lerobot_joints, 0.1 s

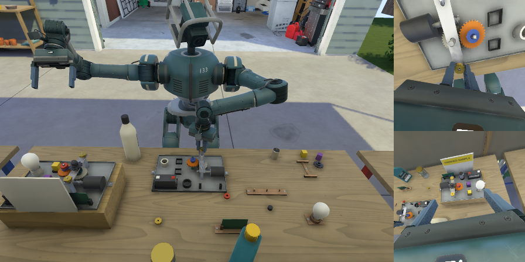R joints 111 86 -62 100 -87 93 -169, 425 -468 408, 72 7 -69, 10 -100 0, 110. L joints 101 26 -104 112 -84 78 58, 382 57 80, 0 0 -100, -44 -90 0, 22. Torso joints 324. Base. Camera 1108 22 743, -79 1 -61, 0 100 2
{"right_j1.pos": 111.4, "right_j2.pos": 85.5, "right_j3.pos": -61.6, "right_j4.pos": 100.3, "right_j5.pos": -87.3, "right_j6.pos": 92.5, "right_j7.pos": -169.2, "right_grip.pos": 100, "left_j1.pos": 101.0, "left_j2.pos": 25.8, "left_j3.pos": -104.1, "left_j4.pos": 112.0, "left_j5.pos": -84.1, "left_j6.pos": 78.0, "left_j7.pos": 58.4, "left_grip.pos": 20, "t1.pos": 324.2, "forward.pos": 0.0, "left.pos": 0.0, "turn_left.pos": 0.0}

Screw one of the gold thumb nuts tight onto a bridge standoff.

{"right_j1.pos": 111.4, "right_j2.pos": 85.3, "right_j3.pos": -61.6, "right_j4.pos": 100.1, "right_j5.pos": -87.4, "right_j6.pos": 92.7, "right_j7.pos": -169.2, "right_grip.pos": 100, "left_j1.pos": 100.9, "left_j2.pos": 25.9, "left_j3.pos": -104.1, "left_j4.pos": 111.9, "left_j5.pos": -84.2, "left_j6.pos": 78.0, "left_j7.pos": 29.7, "left_grip.pos": 17, "t1.pos": 323.5, "forward.pos": 0.1, "left.pos": 0.1, "turn_left.pos": 0.0}
